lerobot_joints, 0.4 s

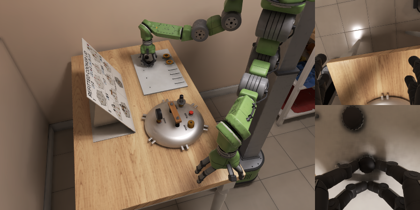R joints 20 -5 56 46 140 118 -50, 500 -346 797, 0 0 -100, -99 15 0, 21, tips 18 -19 146, 18 18 146, -18 5 142, -18 -7 142. L joints 52 -7 78 40 122 145 -115, 356 552 938, 0 -1 -100, 100 -8 0, 126, tips 18 74 147, 18 -74 147, -18 -74 147, -18 74 147. Torso joints 715. Base. Camera 613 937 1730, -8 -69 -72, -99 15 -3
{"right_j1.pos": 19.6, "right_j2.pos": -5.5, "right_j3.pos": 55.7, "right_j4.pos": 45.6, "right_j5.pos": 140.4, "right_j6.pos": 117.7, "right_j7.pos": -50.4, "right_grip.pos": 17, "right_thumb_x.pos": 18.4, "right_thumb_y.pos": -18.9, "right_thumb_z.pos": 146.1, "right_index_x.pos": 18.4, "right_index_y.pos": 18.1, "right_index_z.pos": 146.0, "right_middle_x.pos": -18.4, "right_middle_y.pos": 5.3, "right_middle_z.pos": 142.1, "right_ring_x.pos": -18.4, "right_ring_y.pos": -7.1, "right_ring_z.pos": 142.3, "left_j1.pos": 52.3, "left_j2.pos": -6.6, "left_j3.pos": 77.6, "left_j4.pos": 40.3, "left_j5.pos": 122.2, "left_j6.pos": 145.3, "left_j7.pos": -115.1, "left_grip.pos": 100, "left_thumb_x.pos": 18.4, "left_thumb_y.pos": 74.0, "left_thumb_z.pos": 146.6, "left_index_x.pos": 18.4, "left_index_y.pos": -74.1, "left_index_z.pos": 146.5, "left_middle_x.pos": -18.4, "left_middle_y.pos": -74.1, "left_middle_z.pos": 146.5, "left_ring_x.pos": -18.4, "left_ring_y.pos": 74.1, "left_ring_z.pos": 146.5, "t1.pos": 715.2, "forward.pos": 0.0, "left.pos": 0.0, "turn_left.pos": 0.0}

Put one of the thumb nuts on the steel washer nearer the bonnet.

{"right_j1.pos": 18.4, "right_j2.pos": -7.7, "right_j3.pos": 59.3, "right_j4.pos": 46.8, "right_j5.pos": 138.1, "right_j6.pos": 121.7, "right_j7.pos": -51.5, "right_grip.pos": 5, "right_thumb_x.pos": 18.3, "right_thumb_y.pos": -7.5, "right_thumb_z.pos": 142.2, "right_index_x.pos": 18.4, "right_index_y.pos": 1.5, "right_index_z.pos": 140.2, "right_middle_x.pos": -18.4, "right_middle_y.pos": 1.1, "right_middle_z.pos": 140.0, "right_ring_x.pos": -18.4, "right_ring_y.pos": -1.6, "right_ring_z.pos": 140.2, "left_j1.pos": 52.4, "left_j2.pos": -6.6, "left_j3.pos": 77.5, "left_j4.pos": 40.3, "left_j5.pos": 122.2, "left_j6.pos": 145.3, "left_j7.pos": -115.1, "left_grip.pos": 100, "left_thumb_x.pos": 18.4, "left_thumb_y.pos": 74.0, "left_thumb_z.pos": 146.6, "left_index_x.pos": 18.4, "left_index_y.pos": -74.1, "left_index_z.pos": 146.5, "left_middle_x.pos": -18.4, "left_middle_y.pos": -74.1, "left_middle_z.pos": 146.5, "left_ring_x.pos": -18.4, "left_ring_y.pos": 74.1, "left_ring_z.pos": 146.5, "t1.pos": 715.2, "forward.pos": 0.0, "left.pos": -0.1, "turn_left.pos": 0.0}
